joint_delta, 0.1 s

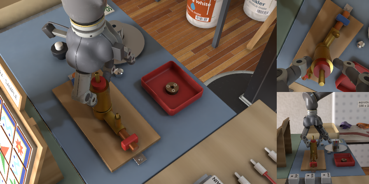R joints -19 52 -46 78 16 78 98, 703 -97 954, 0 0 -100, -88 -48 0, 45, tips 0 -36 176, 30 108 170, 0 32 178, -30 104 173. Torso joints 757. Camera 890 299 1515, -36 -48 -80, -80 60 0

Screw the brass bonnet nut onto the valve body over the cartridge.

R538473574500446471266509t500495500i500512490m500504500r500516489
